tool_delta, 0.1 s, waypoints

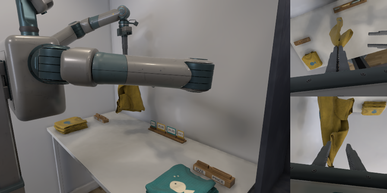R -69 132 1125, -45 30 84, -88 0 -47, 48. L -133 -5 1271, 0 100 -1, 53 0 -85, 3. Base. Camera 582, 0 22 98, 100 2 0

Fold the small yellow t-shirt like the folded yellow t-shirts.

R500495510500500499499 L500500500500500499502 B500500500
